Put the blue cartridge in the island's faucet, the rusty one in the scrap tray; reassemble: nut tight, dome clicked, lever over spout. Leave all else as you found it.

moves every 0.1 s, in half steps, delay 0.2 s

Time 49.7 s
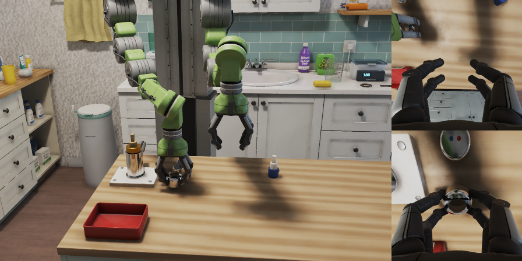C520 R481648536500600500599500490040t520473645i518529645m482522645r482480645e451574607 L525604511500600500599500490049t518533647i518467647m482467647r482533647e522569583

Rt500499500i500500501m500500501r500500501
Rt500499500i500501500m500501500r500499500
Rt500499500i500501500m500501500r500499500
R498506502500500500500t500499499i500501499m500502499r500499499
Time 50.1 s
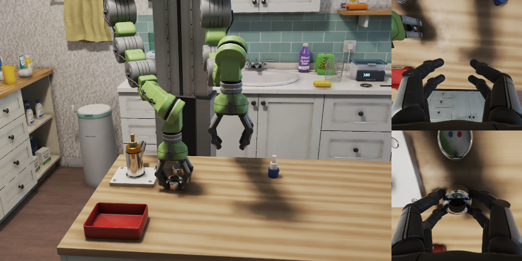C520 R482649536500600499599499490044t520471646i518531646m482523646r482478646e451574607 L525604511500600500599500490049t518533647i518467647m482467647r482533647e522569583

R498504502t499495500i500504500m500507500r500493500
Rt499489501i500510500m500516500r500483501
Rt498489501r500483501
Rt499495501i500509501m500509501r500490501
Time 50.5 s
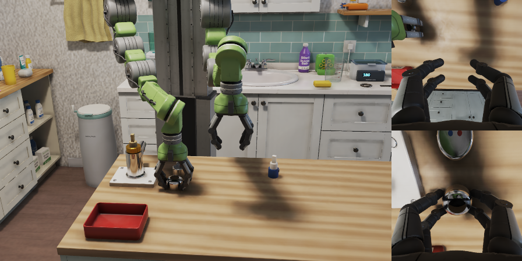C520 R481650536500600499599499490055t520465646i518536646m482531646r482471646e451575607 L525604511500600500599500490049t518533647i518467647m482467647r482533647e522569583

Rt499500500i500503500
Ri500499500
Rt500501500i500498500
Ri500497500
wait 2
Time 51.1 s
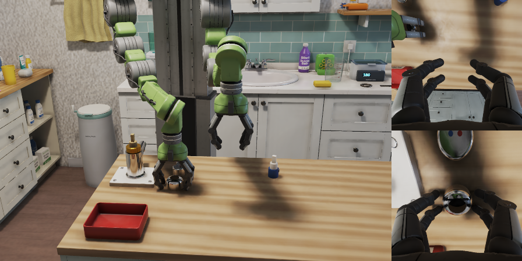C520 R481649536500600499599500490064t518461646i518541646m482540647r482461646e451575607 L525604511500600500599500490049t518533647i518467647m482467647r482533647e522569583

R498480502
R498454502500502500500
R498426502500514500500
R498410502500528500500
R498400502502550500500
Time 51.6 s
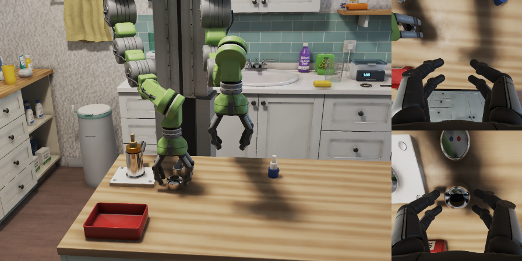C520 R481641536500600499599499486063t518461646i518540646m482540647r482461646e450574608 L525604511500600500599500490049t518533647i518467647m482467647r482533647e522569583

R498396502502568500500
R497398503502576500500
R493402504502580500500
R483416508502582500500
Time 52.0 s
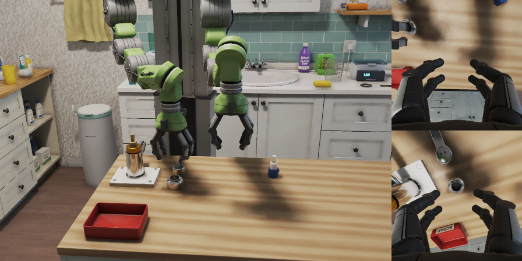C520 R481619536501600499584499445063t518461646i518540646m482540647r482461646e451568607 L525604511500600500599500490049t518533647i518467647m482467647r482533647e522569583

R471434515502582502500t500503500i500497500m500497500r500503500
R454458525504580501500t500505500i500495500m500495500r500505500
R443474529502580500500m500495500
R436490533502580500500t500513498i500481497m500481497r500519497
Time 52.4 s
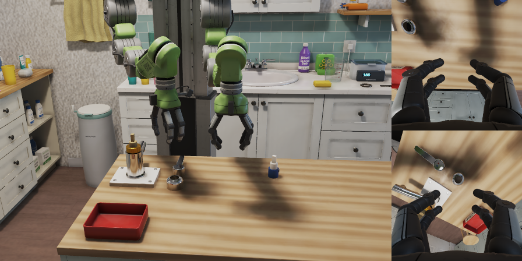C520 R475605539500600500539500408059t518463646i518538646m482538647r482463647e448565608 L525604511500600500599500490049t518533647i518467647m482467647r482533647e522569583

R430498536502582500500t500501500i500498500m500498500r500501500
R428502537502582502500
R428502537502580502500
R432502534502574502500
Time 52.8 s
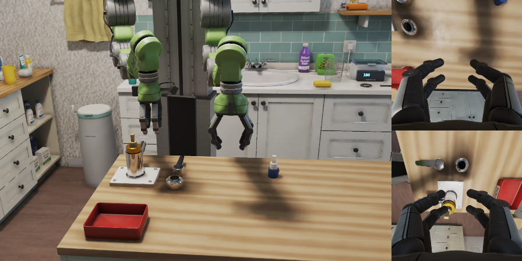C520 R462603546501600500481500402047t518468646i518531646m482531646r482469646e441569615 L525604511500600500599500490049t518533647i518467647m482467647r482533647e522569583

R439504530500566502500
R456518522500548502500i500501500m500501500
R471534517502532502500
R486542509502516500500
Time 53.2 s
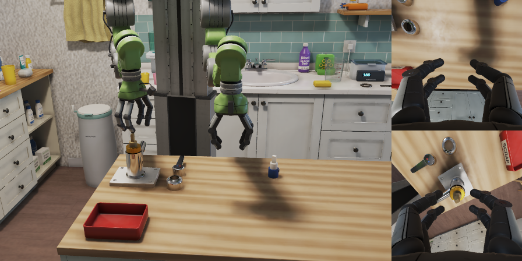C520 R450603551501600500441500419052t518466646i518534646m482534647r482466646e435569621 L525604511500600500599500490049t518533647i518467647m482467647r482533647e522569583

R497538503e497522507
R500526502
hold
R500504502
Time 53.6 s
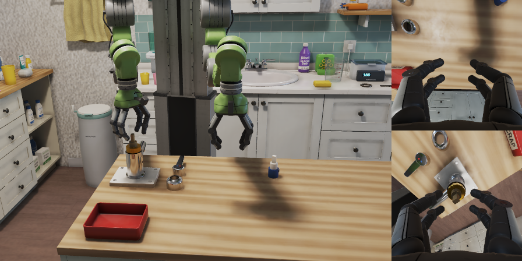C520 R448611552501600501433501426052t518466646i518534646m482534647r482466646e433575623 L525604511500600500599500490049t518533647i518467647m482467647r482533647e522569583

R498502502
hold
hold
R500514502498506502500t500502500i500498500m500498500r500502500
R500530502498512502500t500509499i500487498m500487498r500513498
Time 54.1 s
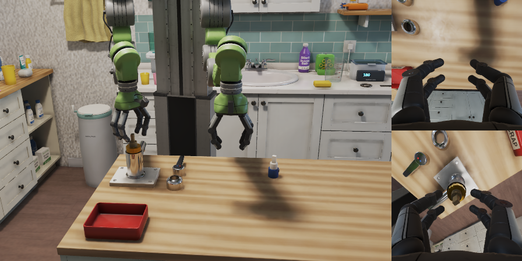C520 R448612552501600501433501426052t518466646i518534646m482534647r482466646e433576623 L525604511500600500599500490049t518533647i518467647m482467647r482533647e522569583

R500540502500514500500t500501500i500498500m500498500r500502500
R498540502500516500500
R498536502498514500500
R500528502498510500500t500503500i500498500m500497500r500503500
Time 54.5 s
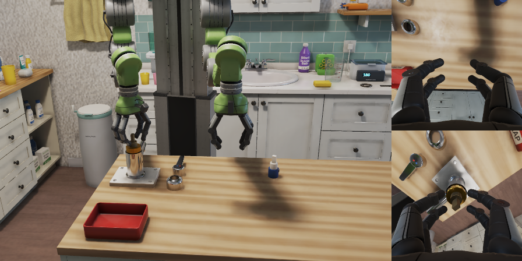C520 R448617552500600500428500431040t518471646i518527646m482527646r482473646e434580624 L525604511500600500599500490049t518533647i518467647m482467647r482533647e522569583

R500516502t500508500i500496500m500495500
R498508502500502500500t500504500
Rt500504500i500496500m500495500r500504500
Rt500504500i500496500m500495500r500504500
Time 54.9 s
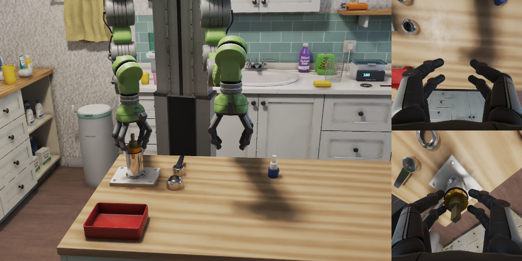C520 R448622552500600500423500436039t518473646i518528646m482528646r482472646e434586624 L525604511500600500599500490049t518533647i518467647m482467647r482533647e522569583

Rt500499500i500496500r500499500
Rt500509497i500487496m500486496r500514496
Rt500529487i500462481m500460479r500541480
Rt500544473i500446459m500445457r500558457
R500500502500496500500t499545470i500445454m500443451r500559452
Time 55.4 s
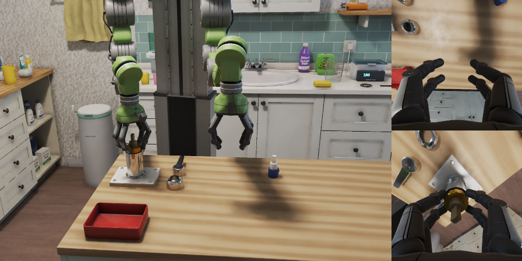C520 R448623552500600500423500436031t519475646i518522645m482523646r482475646e434586624 L525604511500600500599500490049t518533647i518467647m482467647r482533647e522569583

R500498502500470500500t498540474i500447458m500446456r500556456
R500498502500440500500t497536478i500450463m500449461r500552462
R500498502500414500500t497534481i500452467m500451465r500550466
R500498502500400500500t498533482i500453469m500452467r500549468
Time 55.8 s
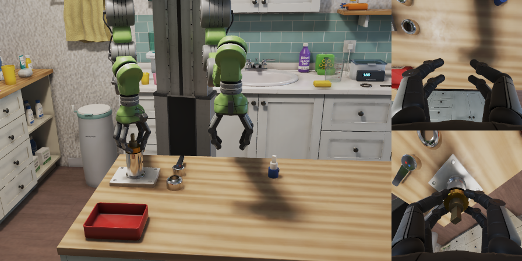C520 R448623552499600500433500426025t521480644i518521645m482521645r482477645e434585624 L525604511500600500599500490049t518533647i518467647m482467647r482533647e522569583

R498498502500394500500t498532482i500454470m500453468r500548469
R498498502502392500500t498531483i500455471m500454469r500547470
R498498502502392500500t497531484i501456472m501454470r501546471
R498498502500392500500i501456473m501455471
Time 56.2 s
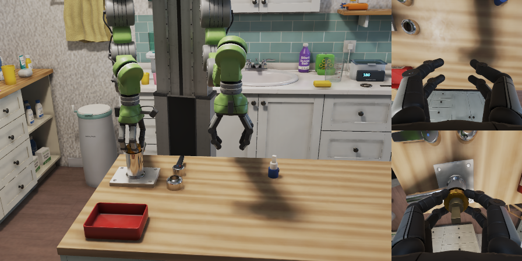C520 R448623552499600500499499400025t521480644i518521645m482521645r482477645e434583625 L525604511500600500599500490049t518533647i518467647m482467647r482533647e522569583

R498498502500392500500t497530484i501456473m501455471r501546472
R498498500502392500500i501456473m501455471r501546472
R498498500502392502500
R496498501500392502500
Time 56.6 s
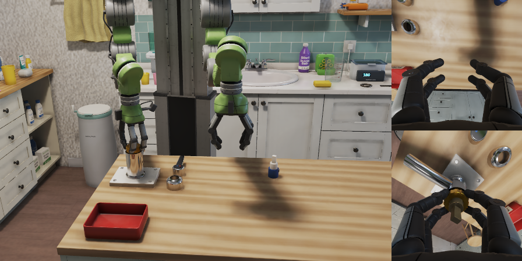C520 R448623552500600499570500429026t520479644i518521645m482521645r482477645e433580626 L525604511500600500599500490049t518533647i518467647m482467647r482533647e522569583

R496498501500392500500
R496498501500392500500
R498498500500392502500
R498498500500392502500i501456473m501455471r501546472
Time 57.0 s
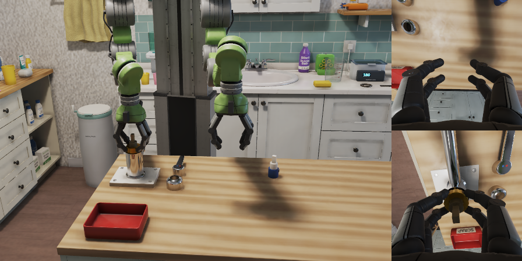C520 R448623553500600500600500500026t520479644i518521645m482521645r482477645e433576627 L525604511500600500599500490049t518533647i518467647m482467647r482533647e522569583

R498498498500392502500i501456473m501455471r501545472
R498498498500392502500i501456473m501455471r501545472
R498498498498392502500t497530485i501456473m501455471r501545472
R498498498498392500500i502456473m502455471r502545472
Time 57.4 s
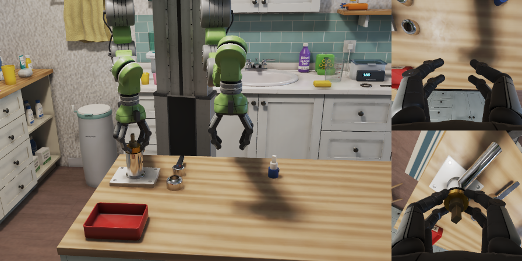C520 R448623553500600500571500571026t520479644i518521645m482521645r482477645e433573627 L525604511500600500599500490049t518533647i518467647m482467647r482533647e522569583

R498498498500392500500i502456473m502455471r502545472
R498498498500392502500i502457473m502455471r502545472
R498498498498392502500i502457474m502455472r502545473
R500498498498392500500t498529485i502457474m502455472r502545473
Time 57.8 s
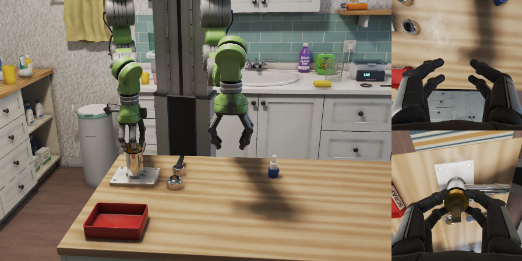C520 R448623553500600500509499600026t520479645i518521645m482521645r482477645e433570627 L525604511500600500599500490049t518533647i518467647m482467647r482533647e522569583

R500498498498392500500i502457474m502455472r502544473
R500498498498392500500i502457474m502456472r502544473
R500498498500392500500i502457474m502455472r502545473e500490500
R500498500500392500500t497530485i502457474m502455472r502545473e500498498
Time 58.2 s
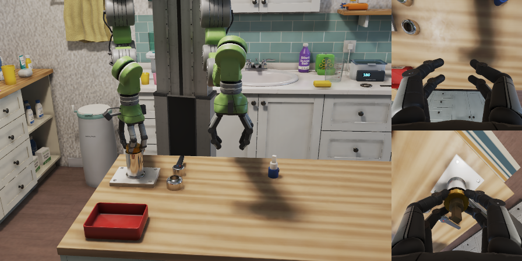C520 R448623553500600500429500570026t520479645i518521645m482521645r482477645e433566628 L525603511500600500599500490049t518533647i518467647m482467647r482533647e522569583

R500498500498392500500i502457473m502455471r502545472
R500498500498392500500i502457473m502455471r502545472e500496500
R500498500500392500500i502457474m502455472r502545473e500500498
R500498500500394500500i502457474m502455472r502545473
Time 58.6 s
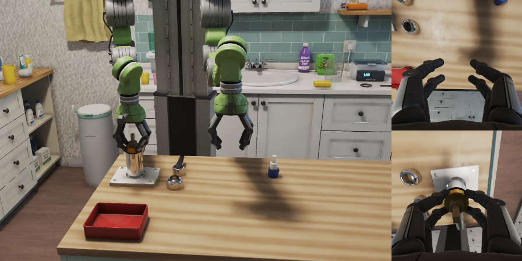C520 R448623553500600500400500499026t520479645i518521645m482521645r482477645e433565628 L525604511500600500599500490049t518533647i518467647m482467647r482533647e522569583

R500498500500404500500i502457474m502456472r502545473
R500498500500422500500t498523490i502466483m502464481r502536482
R500498502500454500500t499508497i501487496m501487496r501514496e500500500 Le500496500
Rt500499500i500500501m500500501r500500501
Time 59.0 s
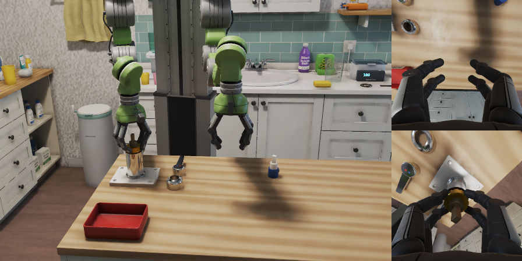C520 R448623552499600500426500433026t520479645i518521645m482521645r482477645e433564628 L525604511500600500599500490049t518533647i518467647m482467647r482533647e522569583

Rt500499500i500501500m500501500r500499500
R500500502500500500500t500499500i500501500m500501500r500499500
Rt500499499i500501499m500501499r500499499
Rt499496500i500505500m500505500r500497500
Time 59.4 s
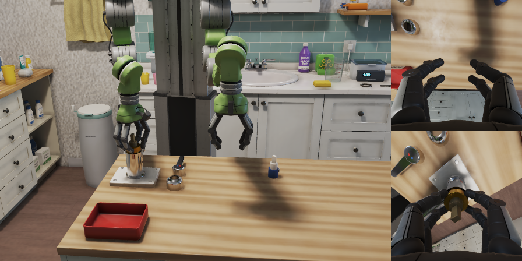C520 R448622552499600500436500424031t520476645i518523646m482524646r482474646e433564628 L525604511500600500599500490049t518533647i518467647m482467647r482533647e522569583

Rt499493501i500507500m500506500r500496500
Rt498494501i500507500m500507500r500495500
Rt499497501i500504501m500503500r500497500
R498502502500506500500
R498502502500530500500
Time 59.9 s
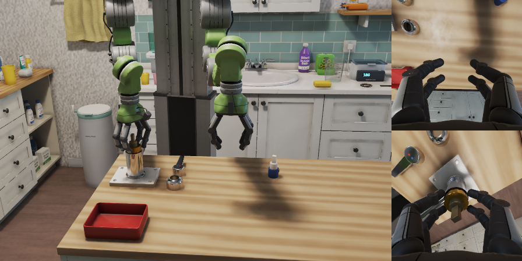C520 R448622552499600500436500423045t519469646i518530646m482531646r482469646e433564628 L525604511500600500599500490049t518533647i518467647m482467647r482533647e522569583

R498500502498560500500
R498500502498586500500
R501502504500600498500
R500502502500606498500
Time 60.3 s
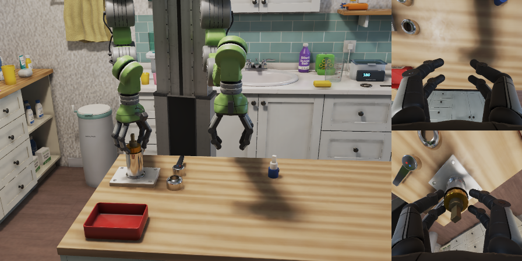C520 R448622552499600500416499446046t519469646i518531647m482531646r482469646e433566628 L525604511500600500599500490049t518533647i518467647m482467647r482533647e522569583

R498502502500608500500
R498500502500608500500
R500500502498608500500
R500502502498608500500
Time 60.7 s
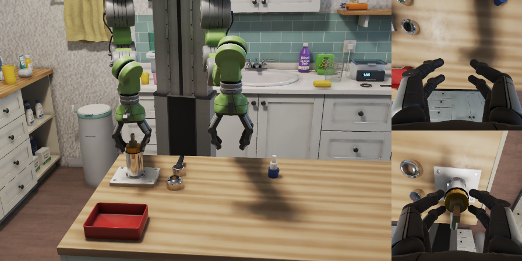C520 R448622552500600500402500520046t519469646i518531647m482531646r482469646e433570627 L525604511500600500599500490049t518533647i518467647m482467647r482533647e522569583

R500502502500608500500
R498502502500608500500
R498500502500608500500
R498502502500608500500
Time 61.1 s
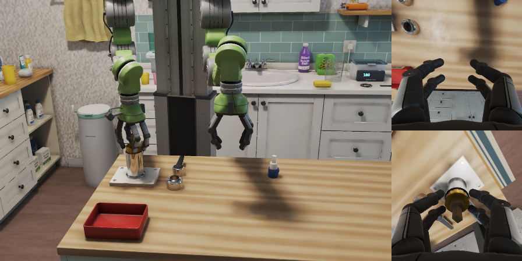C520 R448622552500600500437500578046t519469646i518531647m482531646r482469646e433574627 L525604511500600500599500490049t518533647i518467647m482467647r482533647e522569583

R500502502498608500500
R500502502498608500500
R501500504500608500500
R498500502500606500500
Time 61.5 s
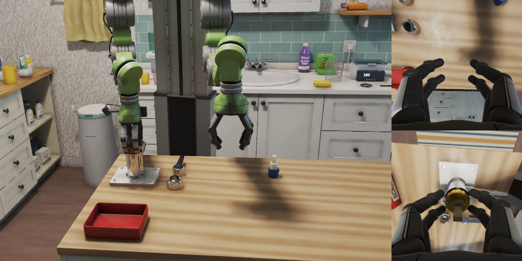C520 R448622552499600500511500599046t519469646i518531647m482531646r482469646e433578626 L525604511500600500599500490049t518533647i518467647m482467647r482533647e522569583

R498500500500606500500
R498502502500608498500e500508498
R500502502498608498500
R500502502500608500500
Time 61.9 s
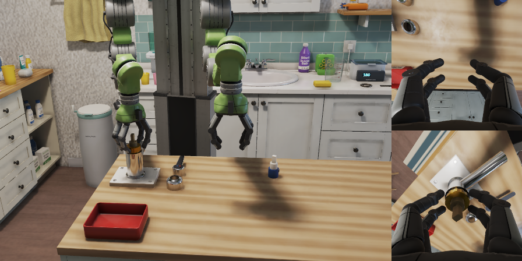C520 R448622552499600500584501554046t519469646i518531647m482531646r482469646e433582625 L525604511500600500599500490049t518533647i518467647m482467647r482533647e522569583

R500500502500608500500e502504498
R498502502500608500500
R498502502500608500500e500500498
R498502502498608500500e500498500
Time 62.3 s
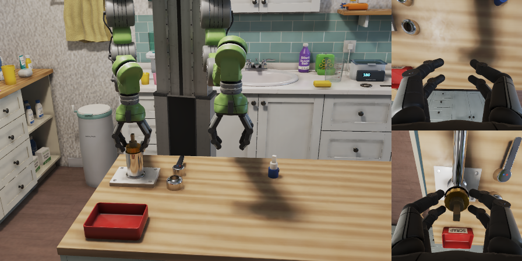C520 R448622552500600500599500488046t519469646i518531647m482531646r482469646e434583624 L525604511500600500599500490049t518533647i518467647m482467647r482533647e522569583

R500502502498606500500e500498502
R501502504500608498500e500500498
R498500502500608498500e499498496
R498500502500608500500e500498498
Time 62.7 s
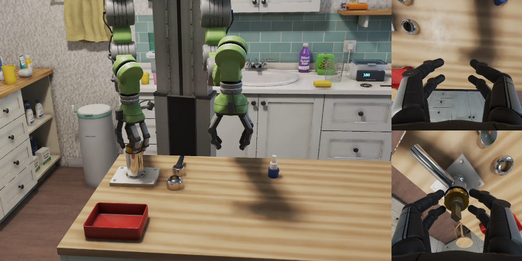C520 R448622552499600500562500421046t519469646i518531647m482531646r482469646e434583625 L525604511500600500599500490049t518533647i518467647m482467647r482533647e522569583

R498502502498608500500
R500502502498608500500
R500500502498606500500t500502500i500497500m500498500r500502500
R500500502500594500500t500504500i500495500m500496500r500504500
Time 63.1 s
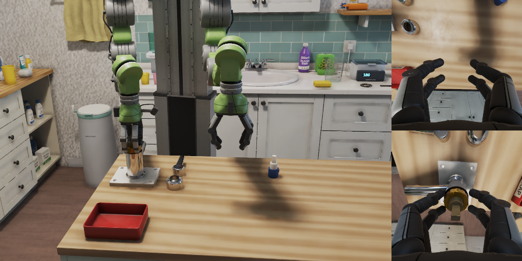C520 R448622552499600500478500403046t519469646i518531647m482531646r482469646e434585624 L525604511500600500599500490049t518533647i518467647m482467647r482533647e522569583

R498502502500578500500t500504500i500495500m500496500
R498502502500546500500t500504500i500495500m500496500r500504500
Rt500504500i500495500m500496500r500504500
Rt500504500m500496500r500504500
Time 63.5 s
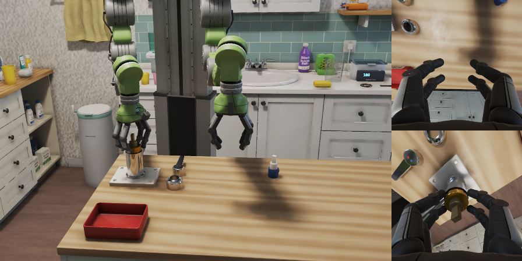C520 R448622552499600500424500435038t519473646i518527647m482528646r482472646e434587623 L525604511500600500599500490049t518533647i518467647m482467647r482533647e522569583

Rt500499500r500504500
Rt500516494i500476491m500477492r500523492
Rt500532485i500456475m500457477r500543477
R498500502500496498500t500533483i500455472m500456474r500545474
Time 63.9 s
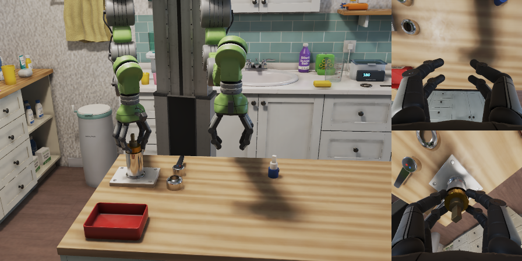C520 R448622552499600500423500437031t519476646i518523647m482523646r482475646e434587623 L525604511500600500599500490049t518533647i518467647m482467647r482533647e522569583

R498498502498470498500t499529486i500459476m500460478r500541477
R500498502498440500500t499526489i500462480m500464482r500537481
R500498502500414500500t498525489i500463480m500465482
R498498502500398500500t498524490i500464482m500467484r500536483
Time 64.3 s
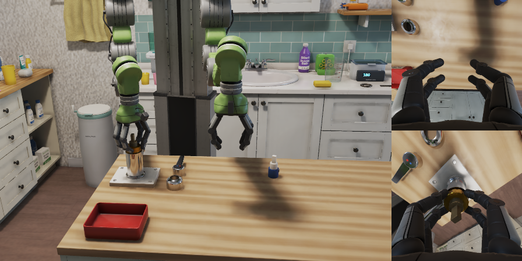C520 R448623552500600500438499422027t520478645i518521646m482521645r482477646e434587624 L525604511500600500599500490049t518533647i518467647m482467647r482533647e522569583

R498498502500392500500t498526488i500462479m500464481r500538480
R498498502500392500500t499528487i500459477m500461479r500541478
R498498500500392500500t499529486i500458476m500460478r500542477
R498498500500394500500i500459476m500461478r500541477
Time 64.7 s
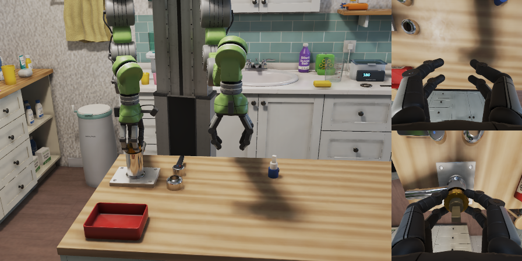C520 R448623552500600500509500400027t519478645i518521646m482521645r482477646e434584624 L525604511500600500599500490049t518533647i518467647m482467647r482533647e522569583

R498498502500392500500t498528487i500460477m500462479r500540478
R498498500500392500500t498527487i500461478m500463480r500539479
R498498500500392500500
R498498500500392502500
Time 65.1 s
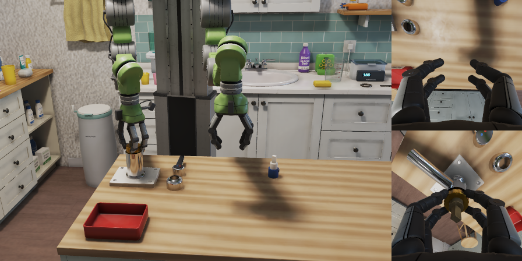C520 R448623552500600500577500436027t520478645i518521646m482521645r482477646e433581625 L525604511500600500599500490049t518533647i518467647m482467647r482533647e522569583

R498498500500392500500
R498498500500392500500
R498498500500392500500i501460478m501462480r501540479
R498498500498392500500
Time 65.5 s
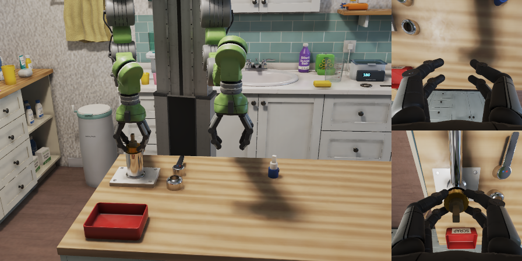C520 R448622553500600500600500510027t519478645i518521646m482522645r482477646e433578626 L525604511500600500599500490049t518533647i518467647m482467647r482533647e522569583

R498498498500392500500
R498498498500392502500
R498498498500392502500
R498498498498392500500
